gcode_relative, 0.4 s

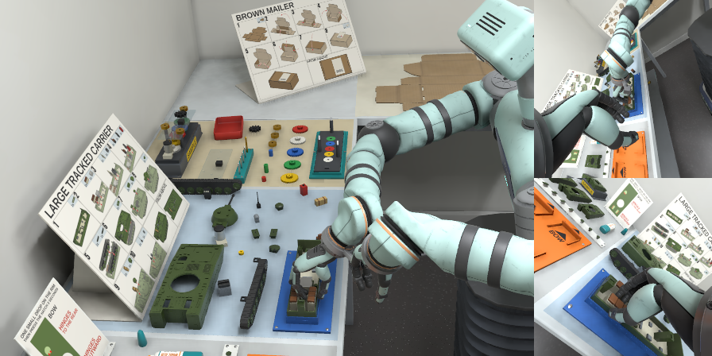R 512 189 49, 0 3 -100, 100 -3 0, 18, tips 12 23 104, 17 54 106, 4 53 104. L 393 349 204, 0 0 -100, -53 85 0, 26, tips 13 -20 104, 18 -59 105, 4 -58 105. Base. Camera 381 1170 919, 17 -84 -52, -99 -14 -9

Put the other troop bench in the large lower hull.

T1 G91 G1 X-0.4 Y0.2 Z2.6 A0.0 B0.0 C0.0 S22.6
T1 M100 (middle) 0.0 2.0 -0.1
T2 G91 G1 X0.0 Y0.0 Z0.0 A0.0 B0.0 C0.0 S26.3
